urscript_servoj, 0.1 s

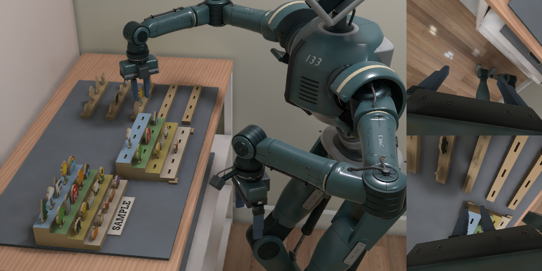R joints 78 66 -78 89 85 -91 103, 475 -410 117, 0 0 -100, -99 -15 0, 26. L joints 79 69 -79 124 -93 93 -126, 369 282 131, 0 0 -100, 0 -100 0, 110. Torso joints 371. Base. Camera 799 1442 1129, -23 -82 -53, -96 29 -2
servoj([1.3625, 1.1572, -1.3578, 1.5518, 1.4914, -1.5920, 1.8051]) # right
rq_move(195) # right
servoj([1.3784, 1.2122, -1.3780, 2.1584, -1.6201, 1.6178, -2.2022]) # left
rq_move(0) # left
set_torso([0.371])
set_base([0.000, 0.000, 0.0000])

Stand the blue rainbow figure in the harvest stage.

servoj([1.3430, 1.1540, -1.3633, 1.4368, 1.4732, -1.5629, 2.1144]) # right
set_base([0.000, 0.000, -0.0001])
